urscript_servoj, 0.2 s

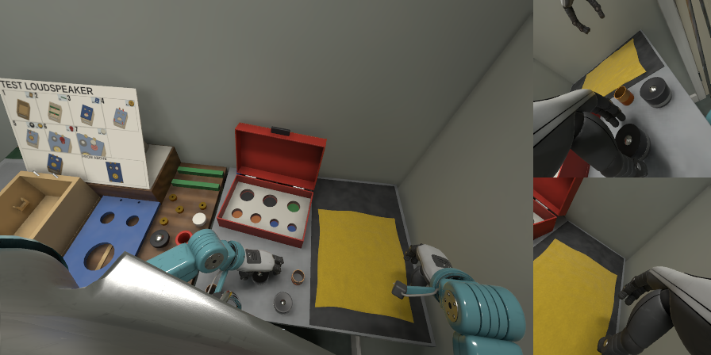R joints -7 12 -13 124 -3 -76 20, 378 -205 154, 0 0 -100, 100 -4 0, 65, tips 15 7 124, 21 87 126, 4 87 125. L joints -13 25 -27 109 31 -49 -29, 271 121 37, 0 0 -100, -59 81 0, 68, tips 15 -5 125, 21 -88 125, 4 -88 125. Torso joints 411. Base. Head 24 53. Camera 105 30 720, 56 24 -79, 40 -92 0
servoj([-0.1222, 0.2056, -0.2206, 2.1698, -0.0483, -1.3328, 0.3460]) # right
rq_move(82) # right
set_thumb([0.015, 0.007, 0.124]) # right
set_index([0.021, 0.087, 0.126]) # right
set_middle([0.004, 0.087, 0.125]) # right
servoj([-0.2221, 0.4336, -0.4782, 1.8984, 0.5364, -0.8522, -0.5091]) # left
rq_move(74) # left
set_thumb([0.015, -0.005, 0.125]) # left
set_index([0.021, -0.088, 0.125]) # left
set_middle([0.004, -0.088, 0.125]) # left
set_torso([0.411])
set_base([0.000, 0.000, 0.0000])
set_head([0.4128, 0.9188])

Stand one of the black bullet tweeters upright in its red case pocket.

servoj([-0.2189, 0.4308, -0.4839, 1.8702, 0.5425, -0.8277, -0.5194]) # left
rq_move(73) # left
set_thumb([0.015, -0.005, 0.124]) # left
set_middle([0.004, -0.089, 0.125]) # left
set_head([0.4112, 0.9190])
